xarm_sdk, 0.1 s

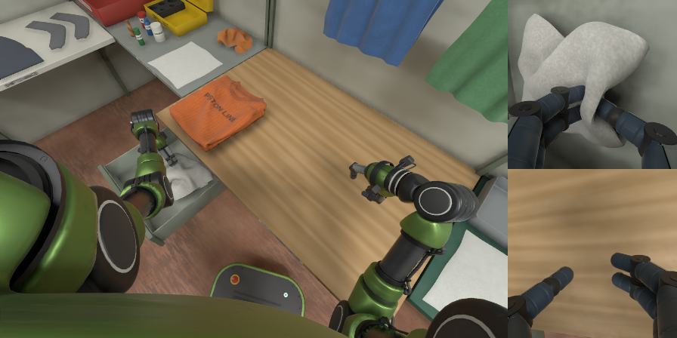R 449 -204 981, 35 7 -93, -51 -82 -26, 39, tips 0 -28 145, 12 27 146, -12 28 147. L 510 507 706, -26 -41 -88, 47 74 -48, 4, tips 0 9 142, 12 -13 146, -12 -12 146. Base. Head 15 60. Camera 98 19 1557, 48 13 -87, 26 -97 0
right.set_servo_cartesian([449.5, -203.8, 980.7, -164.6, -14.5, -36.1])
right.set_gripper_position(262)
right.move_thumb(0.0, -28.5, 145.5)
right.move_index(11.5, 27.3, 146.3)
right.move_middle(-11.5, 27.6, 146.5)
left.set_servo_cartesian([510.5, 506.7, 705.9, -151.3, -0.1, 147.8])
left.set_gripper_position(27)
left.move_thumb(0.0, 8.5, 141.7)
left.move_index(11.5, -12.8, 146.1)
left.move_middle(-11.5, -12.3, 146.2)
base.move(0.0, 0.0, 0.0)
head.move(15.0, 60.1)

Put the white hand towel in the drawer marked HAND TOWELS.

right.set_servo_cartesian([449.4, -204.0, 980.7, -164.6, -14.5, -36.1])
right.set_gripper_position(263)
right.move_thumb(0.0, -28.8, 145.5)
right.move_index(11.5, 27.5, 146.2)
right.move_middle(-11.5, 27.5, 146.4)
left.set_servo_cartesian([515.6, 514.7, 698.7, -151.2, 0.1, 147.8])
left.set_gripper_position(0)
left.move_thumb(0.0, -8.3, 132.9)
left.move_index(11.5, 3.7, 138.1)
left.move_middle(-11.5, 4.1, 138.8)
head.move(14.9, 60.1)
